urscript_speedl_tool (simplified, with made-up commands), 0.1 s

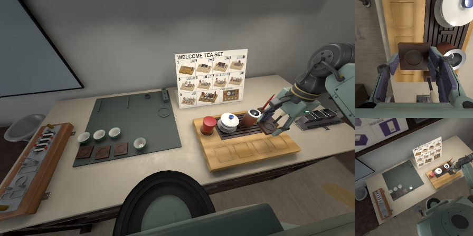R 360 368 273, -1 100 0, -19 0 98, 57. Base. Head -11 50. Camera 528, 0 77 64, 100 0 0

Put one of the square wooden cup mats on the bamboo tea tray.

speedl(in_tool([-0.204, -0.064, 0.094, 0.00, 0.00, 0.00]), a=5)
rq_move(146)
set_base([0.000, 0.000, 0.00])
set_head([0.00, 0.00])
